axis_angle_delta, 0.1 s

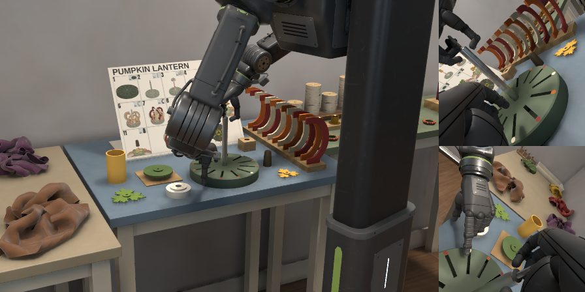R 405 -4 961, -1 0 -100, 35 94 -1, 15, tips 14 20 91, 15 59 92, 5 37 62, -8 34 55, -18 33 50. L 345 100 861, 15 -26 -95, -48 83 -30, 61, tips 13 11 103, 13 -89 104, 5 -36 64, -8 -33 59, -18 -33 52. Base. Camera -771 1034 1472, 71 -61 -35, -65 -76 1

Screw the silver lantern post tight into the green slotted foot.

right position: 0.0 0.0 0.1; gripper: 1.6; thumb: 0.0 0.0 0.0; index: 0.0 -0.1 0.0; middle: -0.1 0.0 0.0; ring: 0.0 0.0 -0.1; little: 0.0 0.0 0.0
left position: 0.0 0.0 0.1; gripper: 6.1; thumb: 0.0 -0.1 0.0; index: 0.0 0.0 0.0; middle: 0.0 0.0 -0.2; ring: 0.0 -0.1 -0.4; little: 0.0 0.0 -0.1
base: 0.0 0.0 0.0
